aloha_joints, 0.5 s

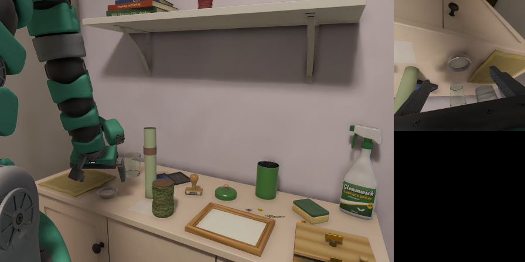R joints -59 11 -5 35 -9 -10 18, 293 449 85, 28 48 -83, -86 50 0, 110. Torso joints 296. Camera 110 -325 404, 54 81 -22, 84 -55 3
[-1.038, 0.193, -0.095, 0.618, -0.159, -0.170, 0.309, 1.00, 0.296]

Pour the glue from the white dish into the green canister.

[-1.029, 0.215, -0.101, 0.606, -0.149, -0.175, 0.309, 0.79, 0.296]
